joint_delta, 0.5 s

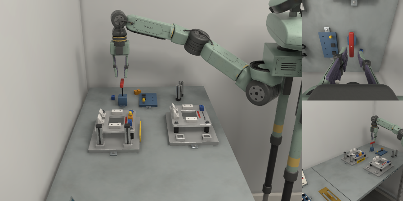R joints 38 115 -89 51 -71 106 98, 844 -111 153, 0 0 -100, 99 14 0, 30. Torso joints 570. Base. Camera 527 1350 669, 11 -91 -40, -99 -12 -1

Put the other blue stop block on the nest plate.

R429461451295448500364500 B500500500
